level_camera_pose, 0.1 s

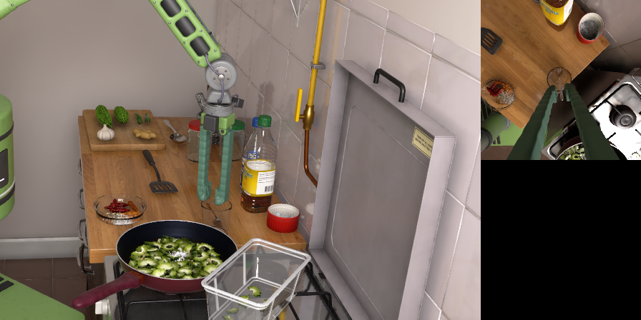R 1 773 1690, 2 100 3, 91 0 -41, 22. Camera 906, 3 37 93, 100 -9 0
R500693672502600503591500459022

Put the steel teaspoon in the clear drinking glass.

R500693672502600503591500459023
